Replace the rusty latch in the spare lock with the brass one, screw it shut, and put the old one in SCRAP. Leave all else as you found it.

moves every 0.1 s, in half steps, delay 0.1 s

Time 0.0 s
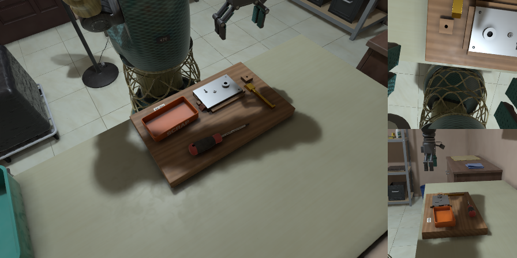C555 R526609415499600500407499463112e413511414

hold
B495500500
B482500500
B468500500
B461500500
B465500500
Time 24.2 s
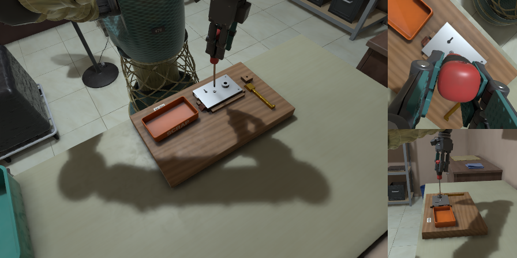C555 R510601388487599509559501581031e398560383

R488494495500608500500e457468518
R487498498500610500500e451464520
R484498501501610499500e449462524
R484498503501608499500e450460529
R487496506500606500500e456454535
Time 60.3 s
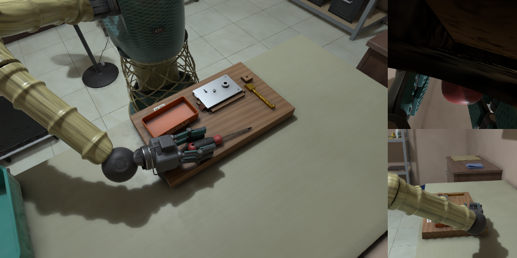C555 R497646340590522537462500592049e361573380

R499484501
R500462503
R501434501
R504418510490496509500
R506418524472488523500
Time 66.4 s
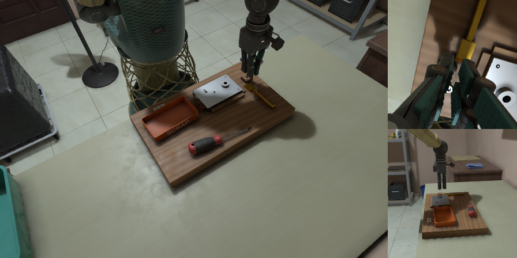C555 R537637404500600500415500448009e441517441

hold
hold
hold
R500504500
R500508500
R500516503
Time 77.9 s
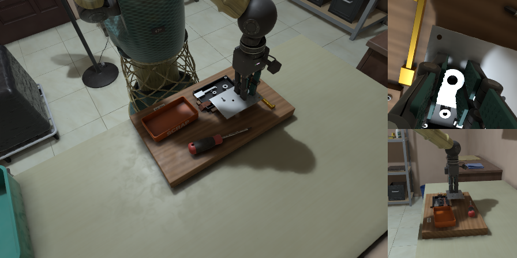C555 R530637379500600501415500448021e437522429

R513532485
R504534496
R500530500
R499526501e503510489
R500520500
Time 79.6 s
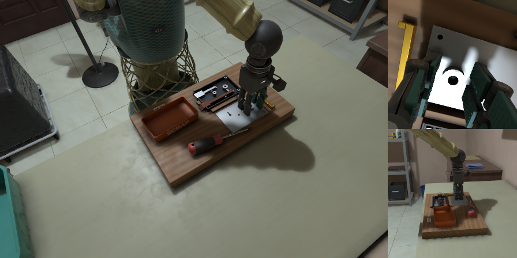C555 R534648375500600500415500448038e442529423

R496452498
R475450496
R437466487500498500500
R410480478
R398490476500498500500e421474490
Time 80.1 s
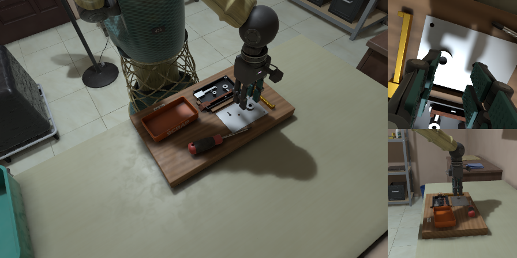C555 R527638374500600500415500447038e435524426

R398494476e417478489
R396496478501496501500
R395496476
R396496478
R398498476499498501500
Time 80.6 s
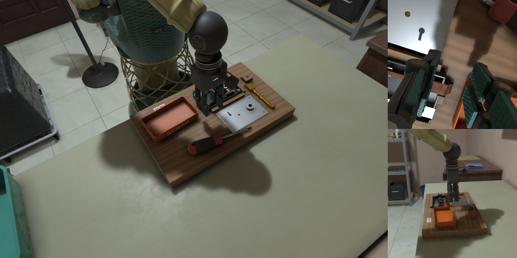C555 R499637367501600500416501445038e412517423

R399500478e422490497
R405500478500498503500
R415500480501498501500
R433500485
R447498489499498501500
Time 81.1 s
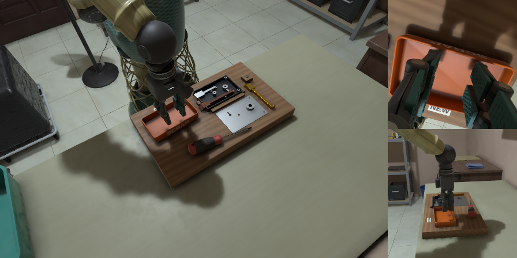C555 R472637361501600500417500444038e391515423

R459500491
R476500495
R489500497
hold
hold
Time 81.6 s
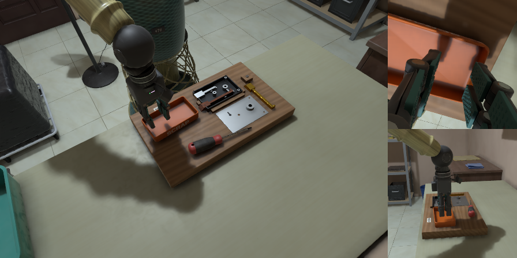C555 R462637359500600500418500443038e384514424

hold
hold
R500504500
R500510503
R500518503
R501526501500502500500
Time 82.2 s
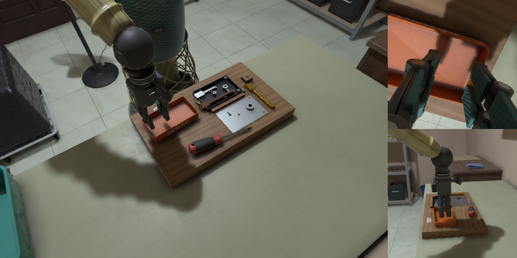C555 R462638360500600500418500443038e385514424

R500530500
R497530500e501514483
R490520495e492512485
R485510489e489508491
R484504488e489504494
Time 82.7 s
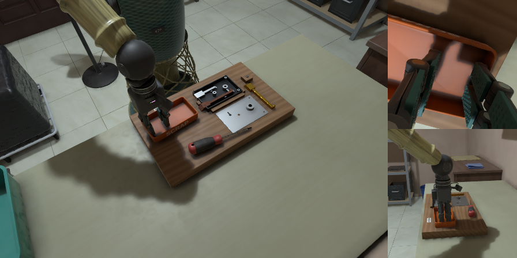C555 R461645359500600500417500444038e386517421

R482502489e488504495
R485500489e490502498
R488498492e493502498
R493498495e496502498
R497500497e499502499
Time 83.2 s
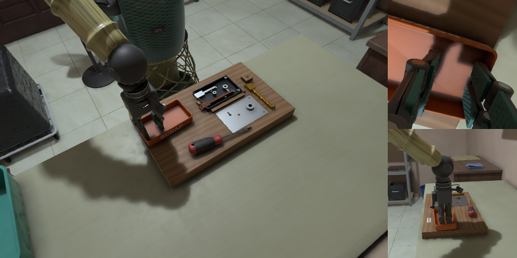C555 R457645356500600500417500444038e383518420

R499500499
hold
hold
R501492501
R503480503
R507464505500494500500
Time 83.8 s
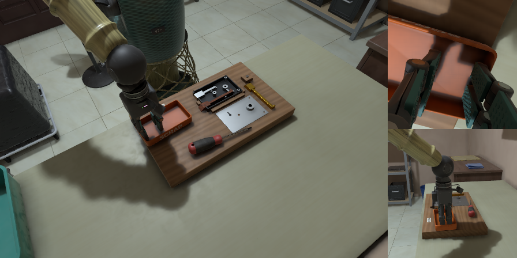C555 R457645356500600500417500444038e382518420

R514456509500486500500
R530466516501464501500
R548480524501442501500
R557492527500432500500
R559496530500428500500
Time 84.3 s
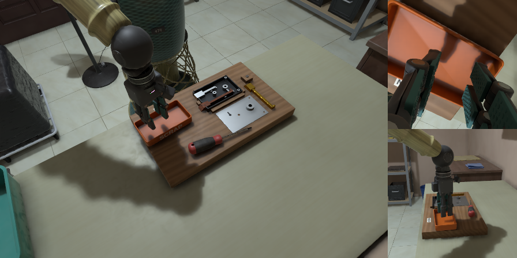C555 R463636359500600500435500424038e380517420

R559496530500426500500e499528463
R559500530500426500500
R557500530501426499500
R557500530501430499500
R551500527499438499500
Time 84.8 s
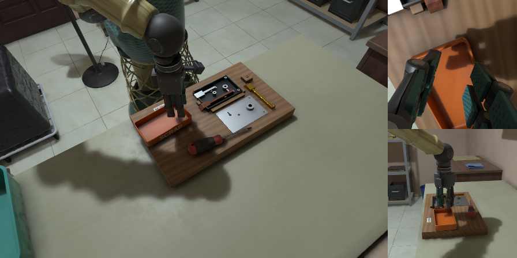C555 R479636367499600500500500400038e382524412

R544500522499446499500e511524474
R536500519500456500500
R526502514500466500500
R519500509500478500500
R511500506501488499500
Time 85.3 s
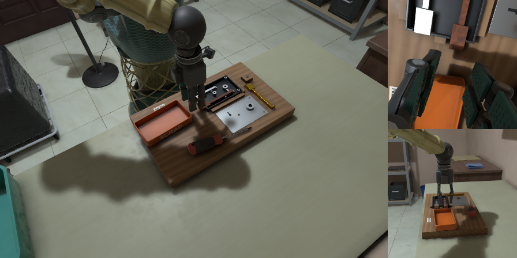C555 R490636373499600500547500412038e386530406

R506500503501494499500
R501500501
hold
hold
R500510500
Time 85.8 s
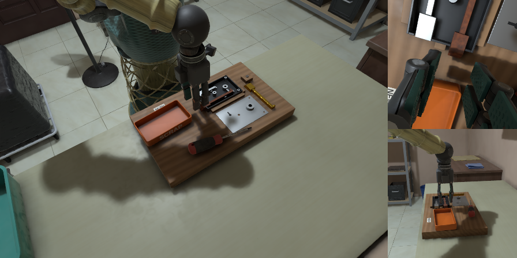C555 R492636374500600500552500415038e386530405

R500522500
R501532501
R499534501
R500532500
R500526500e505510490
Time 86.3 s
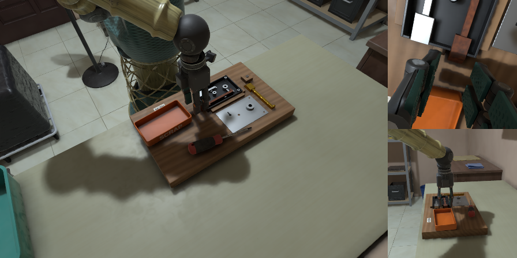C555 R492642374500600500552500415038e388532403

R500516500e502508493
R500508500e500504497
Re500502500
hold
hold
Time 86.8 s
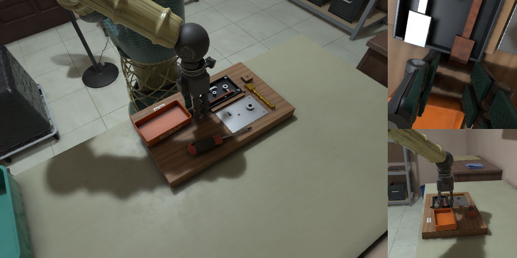C555 R492646374500600500552500415038e389534402

hold
R501502501500502500462
hold
hold
hold
R500502500
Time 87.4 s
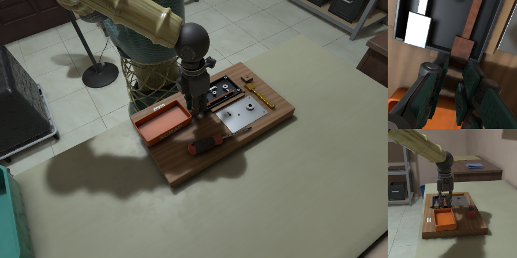C555 R492646374500600500551500414019e389534402

hold
R500498500
R500492500
R500480500
R501468501
R494458497
R483452491500498500500
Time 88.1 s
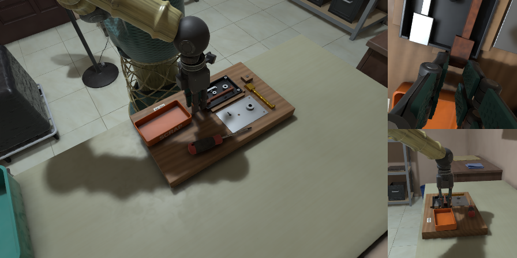C555 R492641374500600500551500414019e388532403

R463456480e453496505
R439474469500498500500e436504498
R421490458500498500500e425512498
R413498452500498500500e422516497
R415500453500498500500e424516499
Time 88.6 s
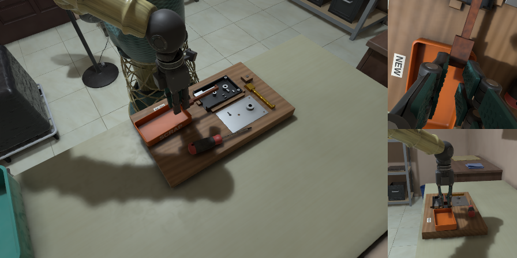C555 R477634366500600500553500415019e374532404

R417500456500496500500e431516501
R424502461e436518501
R432504464e448518502
R446504470499498501500e459514502
R459502478
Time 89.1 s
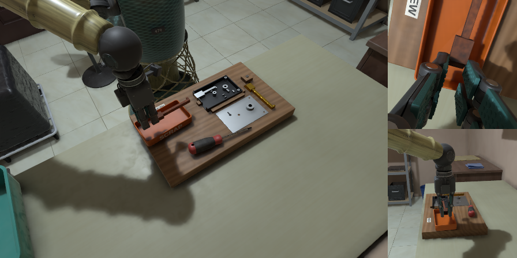C555 R456635354500600500555500416019e355537405

R470500484
R481500491
R490498495
hold
hold
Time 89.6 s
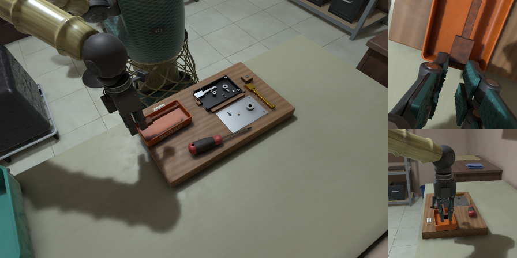C555 R449635351500600500556500417019e349538405

hold
hold
R501508501
R503518503501498499500
R503526503
R501530501
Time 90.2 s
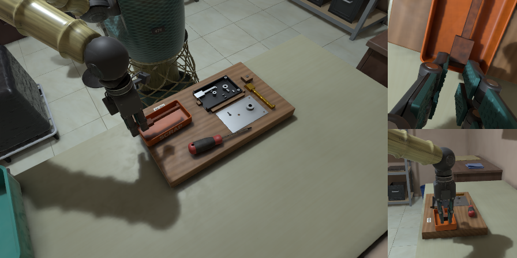C555 R450638351500600500556500417019e350539405

R503530500
R503526500
R500520500e498512491
R500514500
R500508500
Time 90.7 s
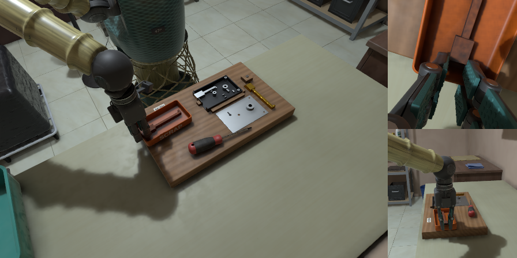C555 R450645351500600500556500417019e351541402

R501504501
hold
hold
R500504500500500500514
hold
hold
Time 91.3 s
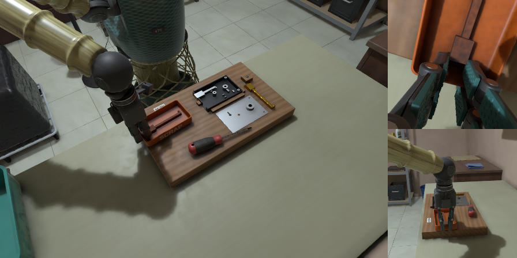C555 R450646351500600500556500417021e351542402

hold
R501498501
R501490501
R501480501
R510468505500504500500
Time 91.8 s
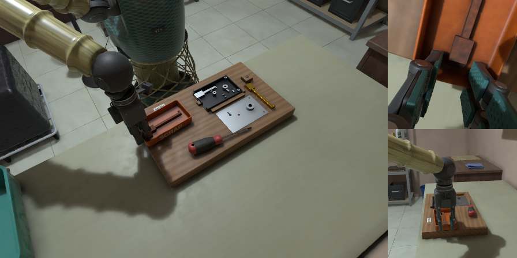C555 R450645351500600500556500417033e351542402

R522460510500512500500
R553468520500526500500
R579484531500540500500e575466505
R596494537501546501500e592466506
R597496539500548500500e601464511
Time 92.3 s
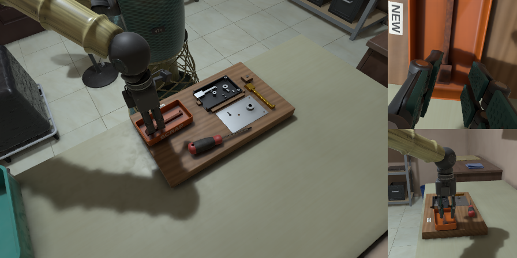C555 R463638356500600500535500406033e360535404

R600496539500550500500e604466517
R600496539500550500500e602470521
R600500539501550499500
R599498538500550497500
R597498539499550499500
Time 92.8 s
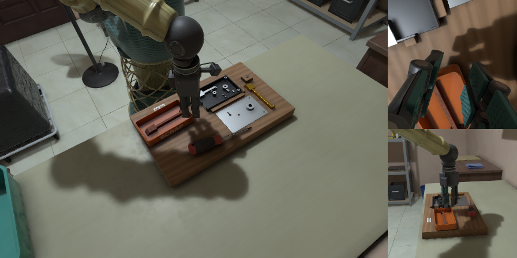C555 R491637367500600500487500401033e390526409

R597498539499550499500e600486533
R597500539501550499500
R599500538501548499500
R599500538499548499500
R597500539499548499500
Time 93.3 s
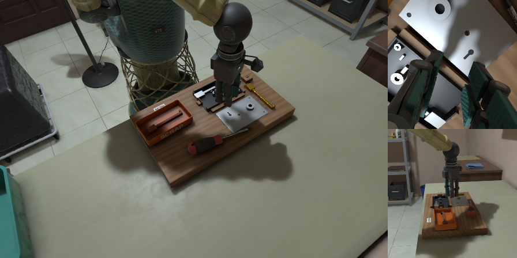C555 R518637377500600500443500418033e419523419

R585500534501544499500
R571500528501536499500e565508527
R557500521500530497500e549508521
R543500518499524499500
R529500511500516500500
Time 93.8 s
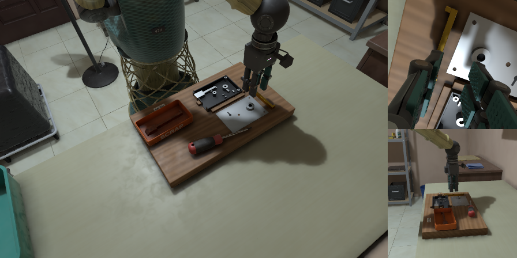C555 R539637385500600500417500444033e441524429

R518500508500508500500
R508500503
hold
hold
hold
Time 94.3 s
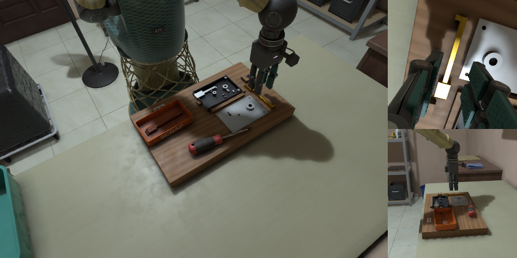C555 R542637387500600500414500448033e445525432

hold
R501510501501500499482
R504520502
R503530500
R503534500
R501532501
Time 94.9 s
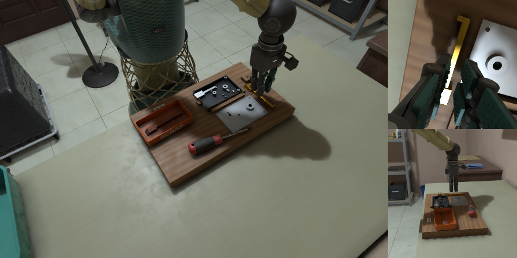C555 R543641387500600500414500448015e446526431

R501524501
R500514500
R500508500
hold
hold
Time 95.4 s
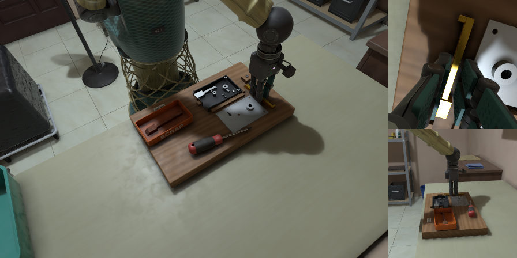C555 R543647387500600500414500448015e449528429

hold
R500500500500500500484
hold
hold
hold
hold
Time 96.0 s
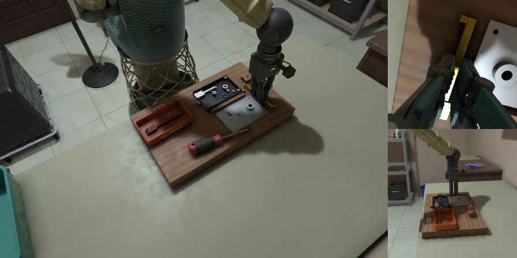C555 R543648387500600500414500448007e449528429

hold
R500498500
R500496500
R503492497
R509488492
R515490487
R519494483
R521498481
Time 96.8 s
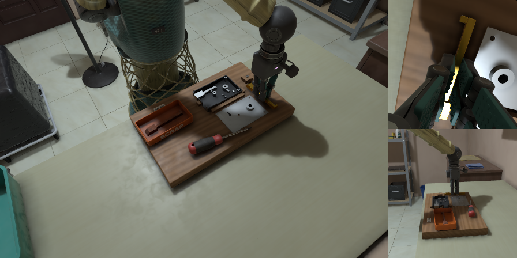C555 R545646385500600500414500448007e449529429

R519502483
R515504487
R510508491
R506506495
R503504497
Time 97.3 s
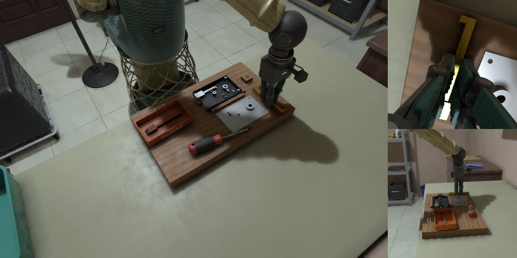C555 R549647381500600501414500448007e453534427

R500502500
hold
hold
R500500500500500500519
hold
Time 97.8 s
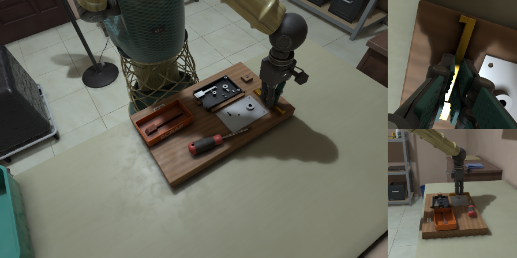C555 R550648380500600500414500448007e453534426

hold
hold
hold
R499494501
R498488504
R492484515e487486506
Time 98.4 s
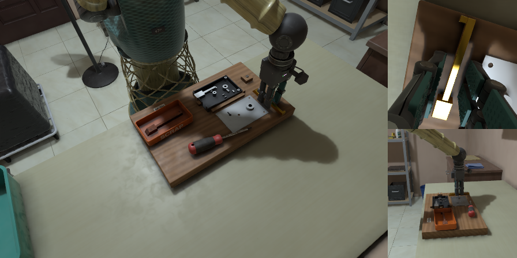C555 R550647380500600500414500448027e453534427

R485482525e481478512
R479484533e481474517
R477490540e481472520
R477496540e482474522
R477500537e485476519
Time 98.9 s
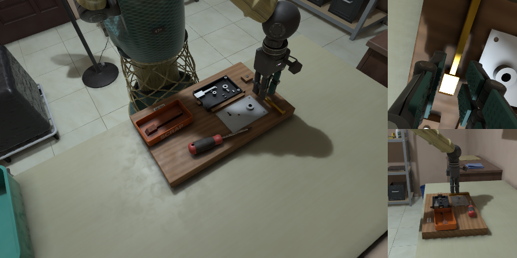C555 R545643388500600500414500448027e449528431

R481504533e489482515
R483508529e492488512
R488512519e495494507
R492514512e500500503
R497512506e501502499
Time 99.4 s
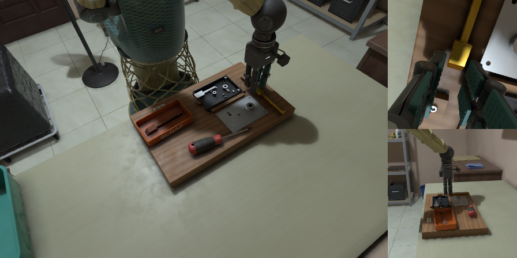C555 R540645396501600500414500448027e446523435

R500508503e503502497
Re501500499
hold
hold
R500500500500500500473
